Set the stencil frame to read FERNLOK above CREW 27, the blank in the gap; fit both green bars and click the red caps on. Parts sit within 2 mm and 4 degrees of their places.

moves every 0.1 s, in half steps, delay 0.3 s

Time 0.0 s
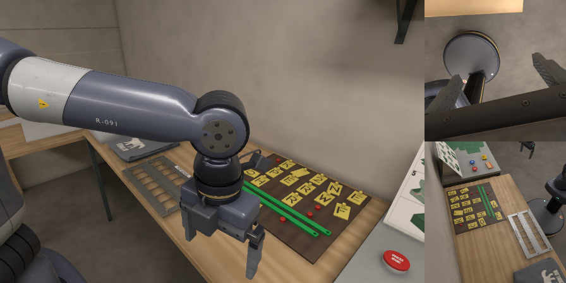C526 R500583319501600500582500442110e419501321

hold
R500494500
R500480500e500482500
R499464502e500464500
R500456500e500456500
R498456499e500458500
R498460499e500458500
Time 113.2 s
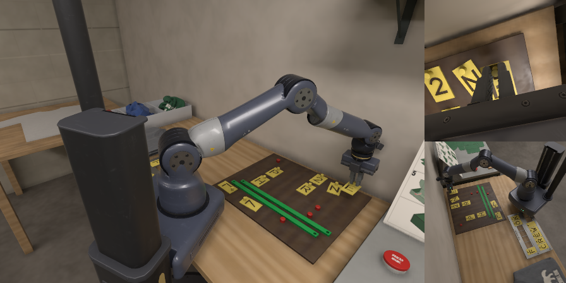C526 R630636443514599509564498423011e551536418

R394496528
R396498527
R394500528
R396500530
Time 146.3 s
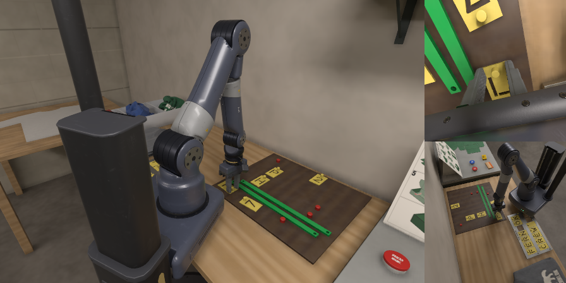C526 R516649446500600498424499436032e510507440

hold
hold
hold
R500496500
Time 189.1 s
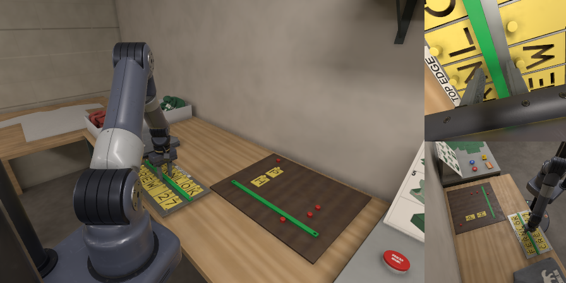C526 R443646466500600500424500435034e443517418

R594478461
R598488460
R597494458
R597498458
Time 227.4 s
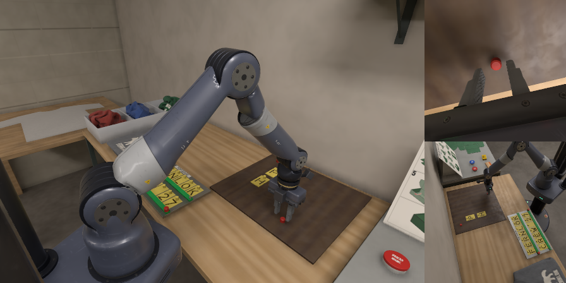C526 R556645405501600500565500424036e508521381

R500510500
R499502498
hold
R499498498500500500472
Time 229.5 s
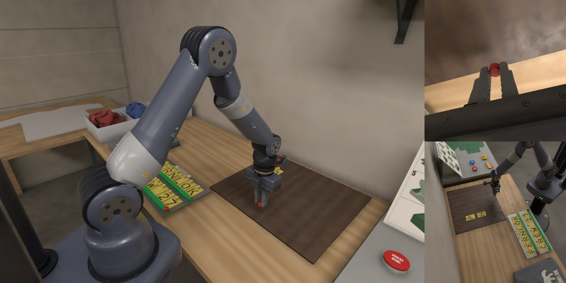C526 R532636412501600500565499424017e491508385

R404498531
R401500530
R404500531
R404502531
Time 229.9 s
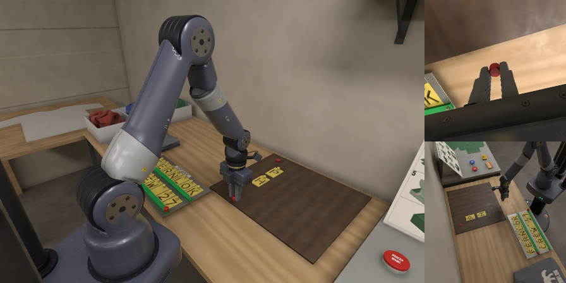C526 R510636419501600500565499424017e480504389

R404506531
R408512530
R419518527
R448524516
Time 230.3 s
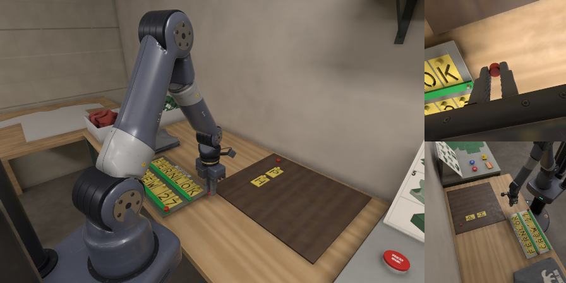C526 R488636426501600500565499424017e468502395

R477528506501502502500
R493518501
R499506498500500500500
R502500499
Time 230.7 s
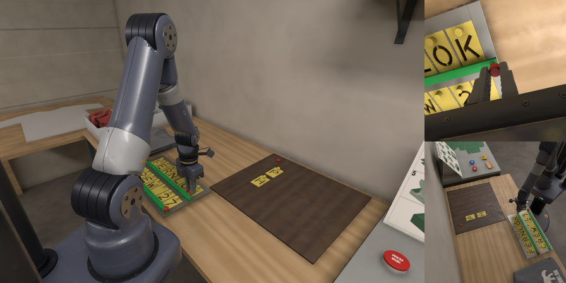C526 R474641431500600500565500424017e463505401

hold
hold
hold
hold
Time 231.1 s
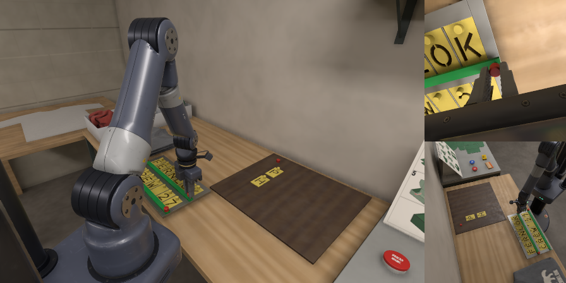C526 R473642431500600500565500424017e463505402

hold
R502498499
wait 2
R500500497
R500502497
R502504499
R502506499
R502508499
R499508498
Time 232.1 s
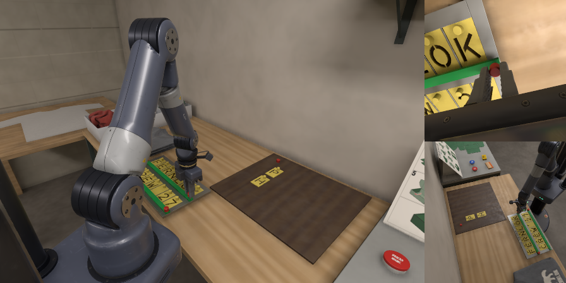C526 R474643431500600500565500424017e463506403

R499508498
R500512497
R502514499
R502516499
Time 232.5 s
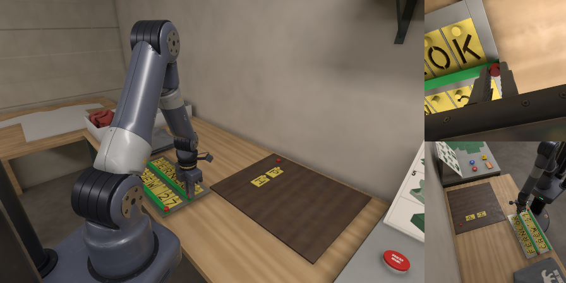C526 R473645431500600500565500424017e464507404

R502522499
R502524499
hold
hold
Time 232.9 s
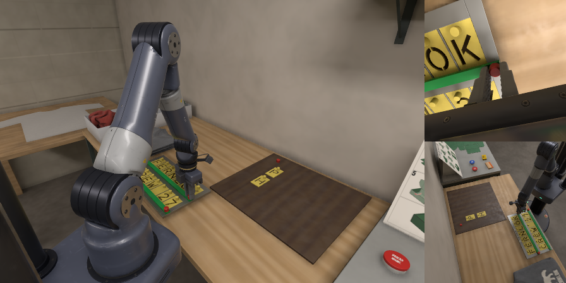C526 R473646431500600500565500424017e464508405

hold
R500506497
R500498497
R500496497
hold
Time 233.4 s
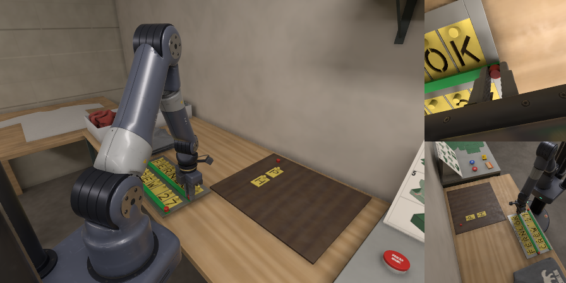C526 R474647431500600500565500424017e464509406

hold
R500496497500500500513
hold
hold
hold
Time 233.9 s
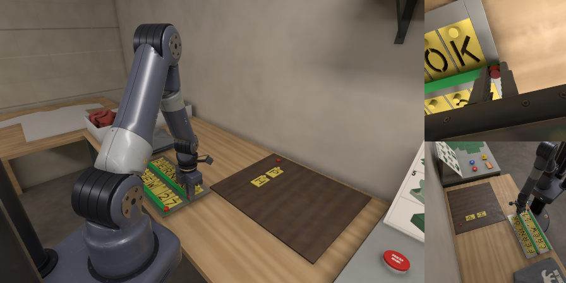C526 R474647431500600500565500424017e464508405

R500488500500500500506
R502472499
R518460506
R549458520
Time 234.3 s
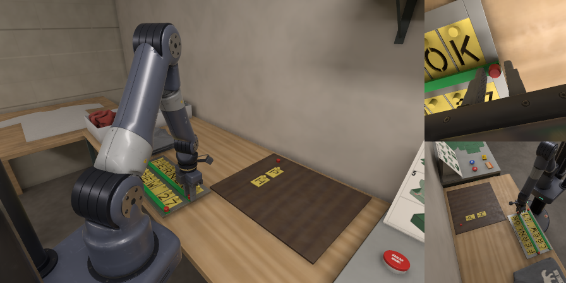C526 R474646431500600500565500424034e464507405

R575466530
R587478535
R591490537
R593496536
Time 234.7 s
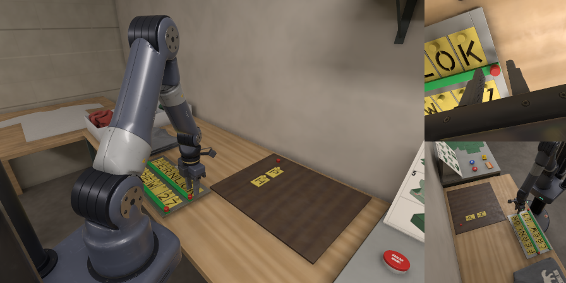C526 R481638434500600500565500424036e466504399

R594498537
R591500537
R591500537
R594500537
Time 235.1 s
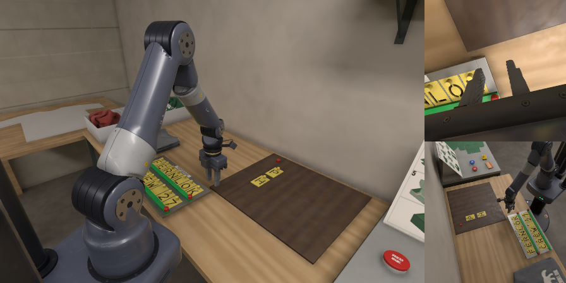C526 R501636443500600500565500424036e477510401

R593500536
R594498537
R591498537
R591500537
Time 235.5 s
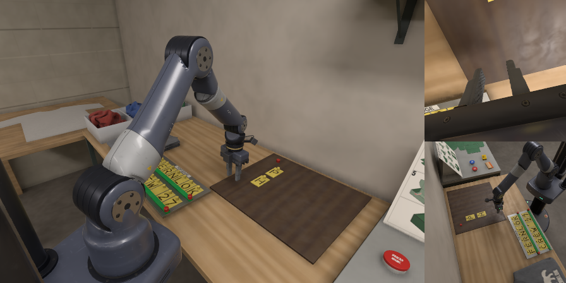C526 R522636451500600500565500424036e487519404

R588500537
R588500537
R573498531
R555498520
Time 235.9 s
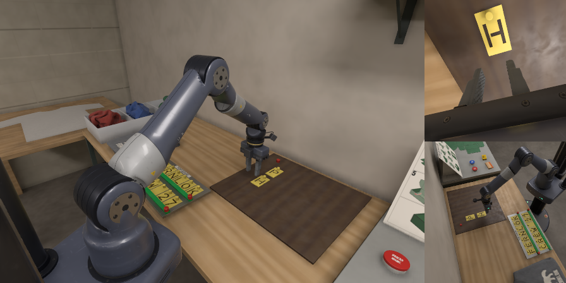C526 R542636460500600500565500424036e497533408

R530496512
R511498504
hold
hold
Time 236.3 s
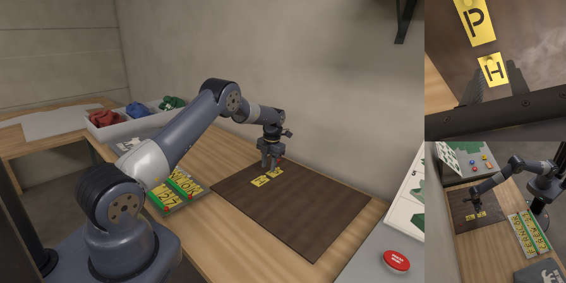C526 R557636466500600500565500424036e503545410

hold
hold
hold
R497498500
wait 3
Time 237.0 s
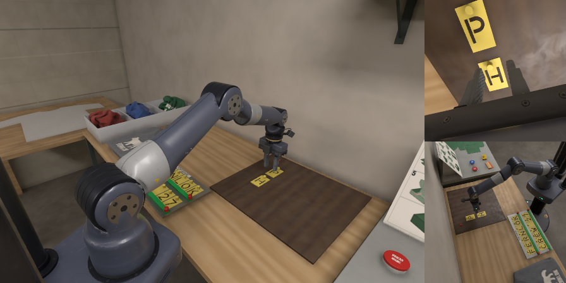C526 R557636467500600500565500424036e503545410

B504500500
B515500500
B530499500
B543499500
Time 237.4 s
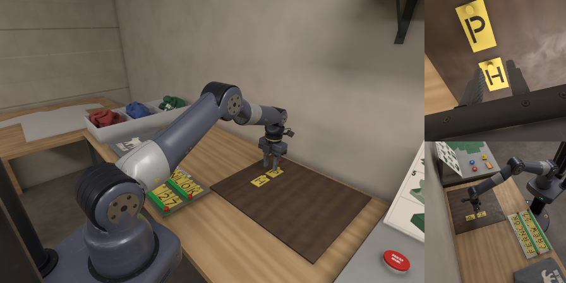C526 R557636467500600500565500424036e503545411

B551499500
B556499500
B554498499
B548498499
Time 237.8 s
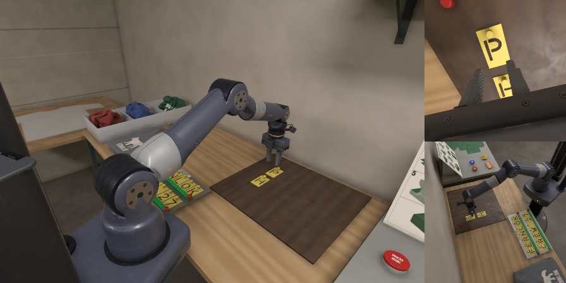C526 R565636483500600500565500424036e511545426

B538499500
B524500500
B509500500
hold
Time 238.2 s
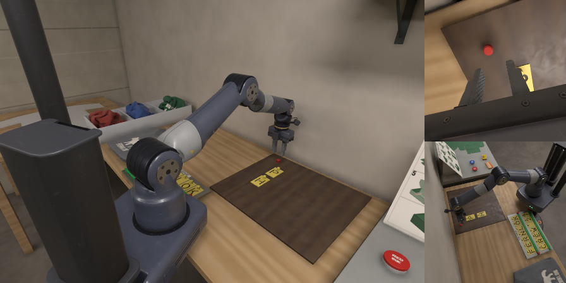C526 R575636503500600500565500424036e520545445

hold
hold
hold
hold
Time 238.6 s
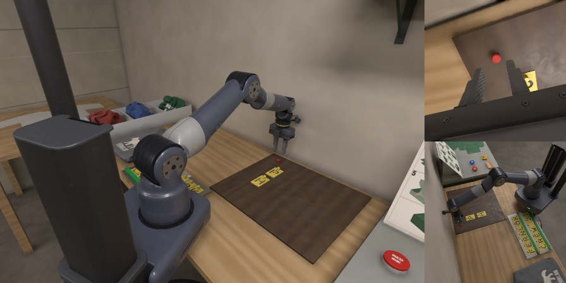C526 R576635503501600500565500424036e521544447

hold
R497514497
R497530497
R497536497
R499530496
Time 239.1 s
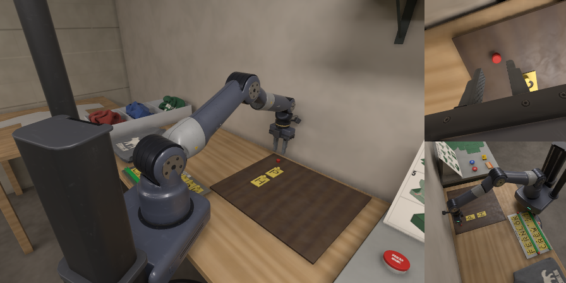C526 R576636503501600500565500424036e521545447

R499516496
hold
R499500498
hold
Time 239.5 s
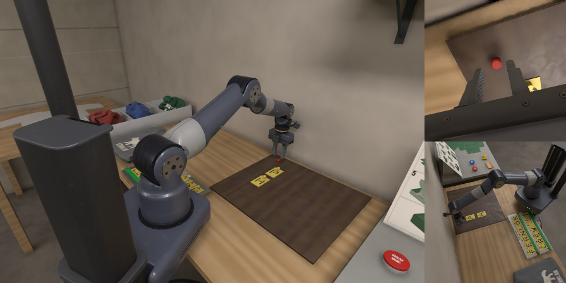C526 R575643503500600500565500424036e522548448

hold
hold
R500508500
R500520500
R502524499
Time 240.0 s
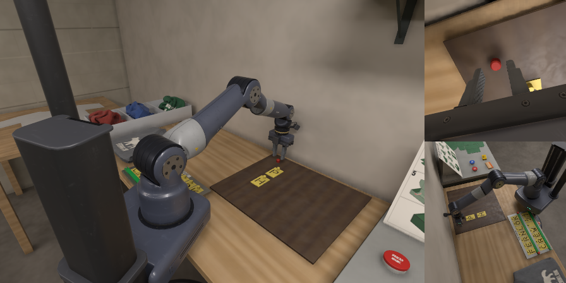C526 R575644503500600500565500424036e522549448

R502518499
R500510497
R499502498
hold
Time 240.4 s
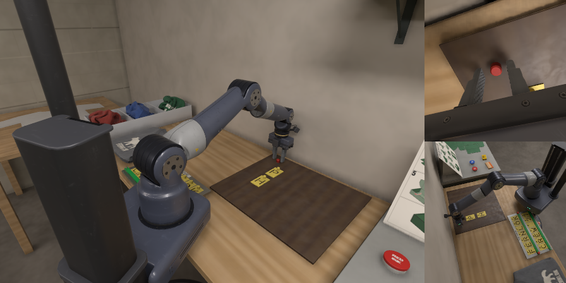C526 R576649503500600500565500424036e523552449

R499498498500500500472
hold
hold
hold
hold
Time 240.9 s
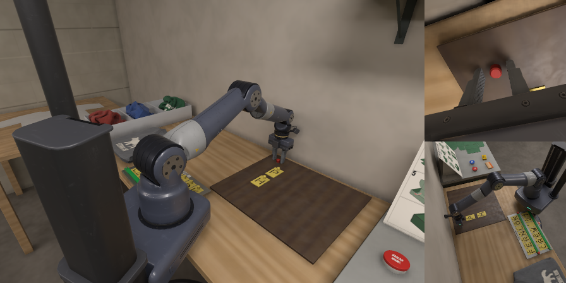C526 R576649503500600500565500424030e523552449

hold
R499488498
R499470498
R480454498
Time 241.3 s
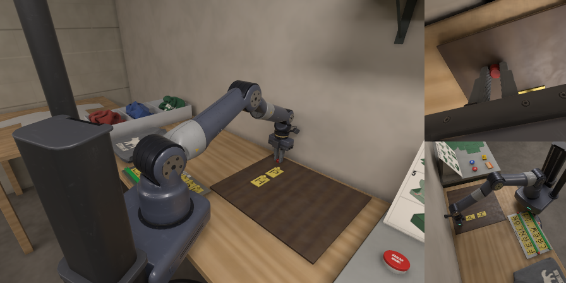C526 R576649503500600500565500424017e523552449

R449448494
R421452491
R404468490
R397484490
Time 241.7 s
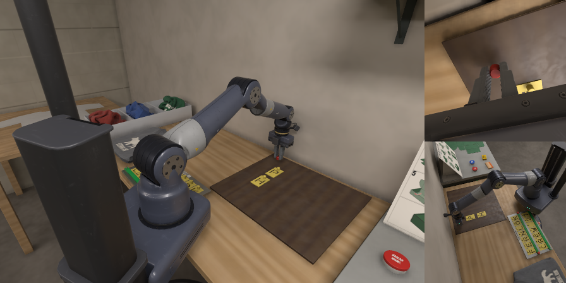C526 R571641502500600500565500424016e520543448

R396492489
R396494489
R397496490
R397498490
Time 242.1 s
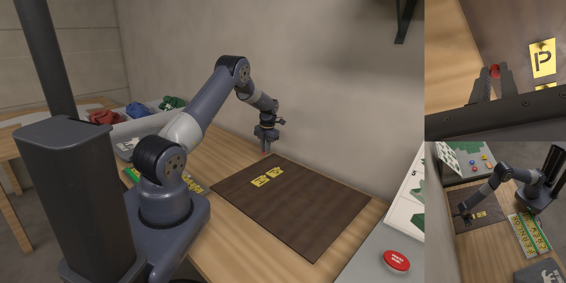C526 R552636501501600500565500424016e508527446

R395498487
R396498489
R396498489
R396498489
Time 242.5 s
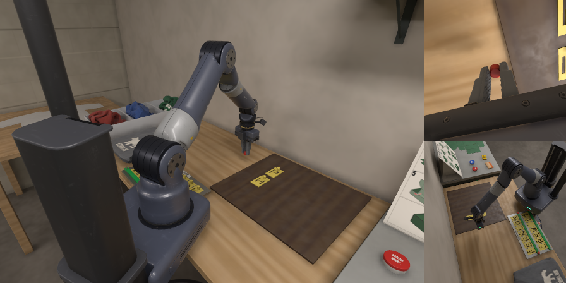C526 R529636498501600500565500424016e496518446

R399498489
R396500489
R398500487
R396498489
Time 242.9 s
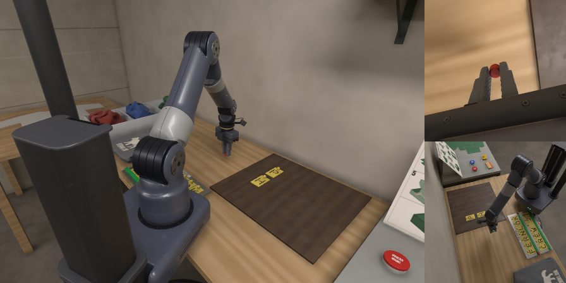C526 R506636496501600500565500424016e484512446

R397498490
R396498489
R398498487
R398498487
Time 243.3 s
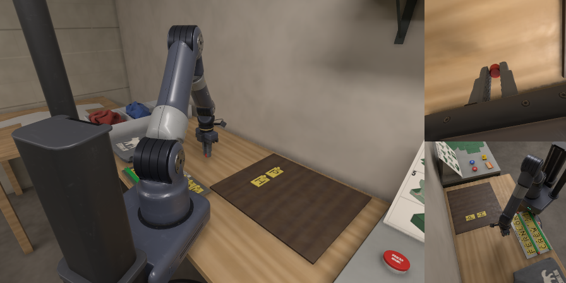C526 R483636494501600500565500424016e472509446

R399498489500500500500
R397498490
R399500489
R399500489
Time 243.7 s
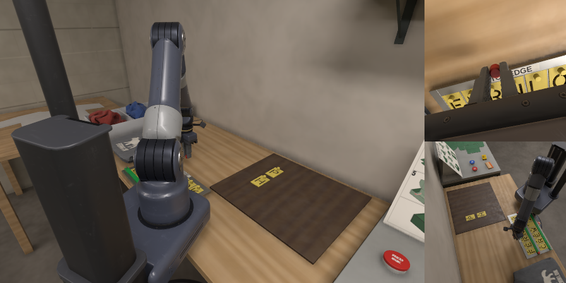C526 R457636491501600500565499424016e459507445

R397498490
R399498489
R400500488
R399500489
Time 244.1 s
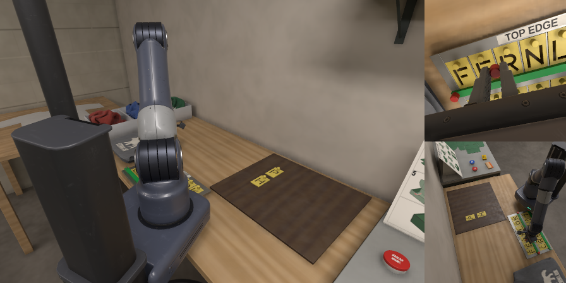C526 R436636489501600500565499424016e446508443

R399500489
R399502489
R404508490
R424514492
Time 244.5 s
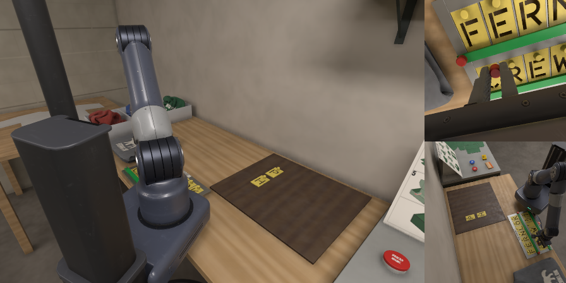C526 R414636487501600500565499424016e433510442

R455522495
R483520498
R496510498
hold
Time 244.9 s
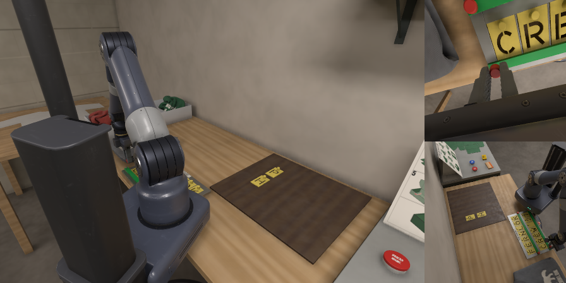C526 R395639485501600500565499424016e424515442

hold
hold
hold
hold
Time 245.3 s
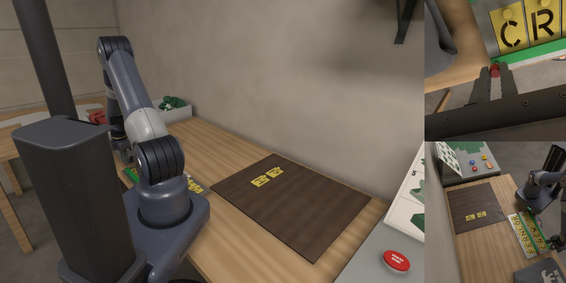C526 R393641485500600500565500424016e423516442

R503498497
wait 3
R503510497
R505520496
R505518496
R503508497
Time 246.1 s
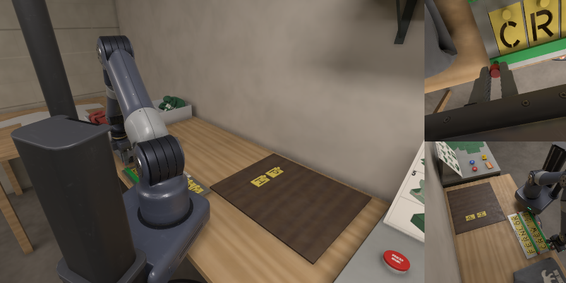C526 R393641485500600500565500424016e423516442

R502508499
R502514499
R502520499
R503518497
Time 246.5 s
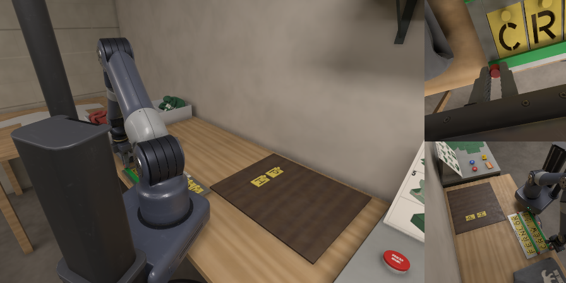C526 R394644484500600500565500424016e422518443

R503520497
R503526497
R503526497
R505522496
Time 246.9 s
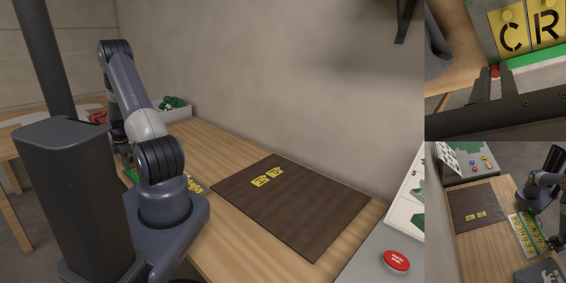C526 R394646484500600500565500424017e422519444

hold
hold
R505506496
R505496496
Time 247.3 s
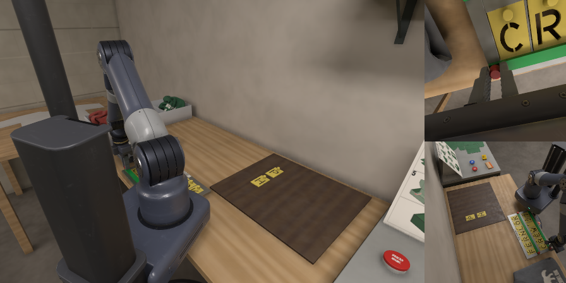C526 R394647484500600500565500424017e422519445

R505494496
hold
hold
R505494496500500500513
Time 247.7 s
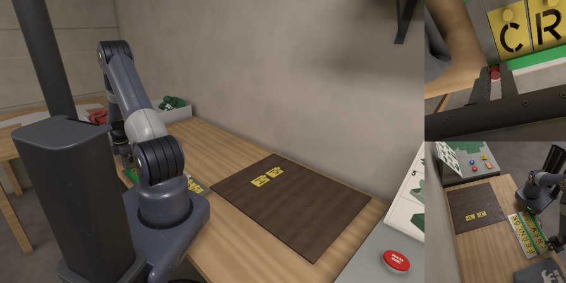C526 R394647484500600500565500424016e422519444

hold
R502496499
hold
R500492500499500498507
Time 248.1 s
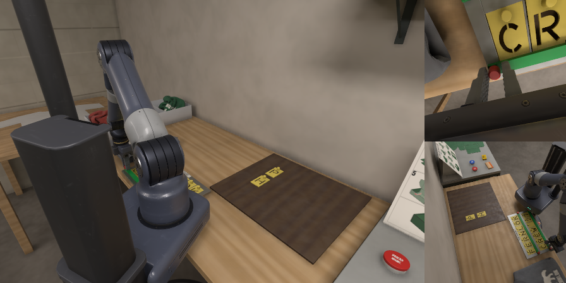C526 R394646484500600500565500424029e422519444

R502478499
R503458495500500500506
R507436489
R512426480500500500511
